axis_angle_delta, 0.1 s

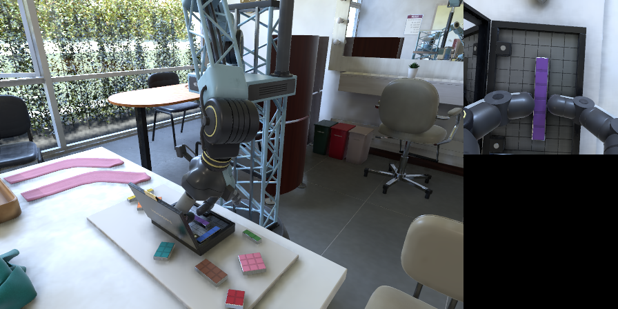R 561 452 43, 5 -40 -92, -99 -13 0, 13, tips 0 -19 158, 30 122 160, 0 17 161, -30 121 159. Base. Camera 887 933 438, -63 -68 -38, -74 68 1

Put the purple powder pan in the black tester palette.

position: -0.1 0.0 1.0; rotation: 0.20 0.24 -0.95 1.6; gripper: 1.3; thumb: 0.0 0.0 0.0; index: 0.0 0.2 -0.2; middle: 0.0 0.0 0.0; ring: 0.0 0.3 -0.2
base: 0.0 0.0 0.0
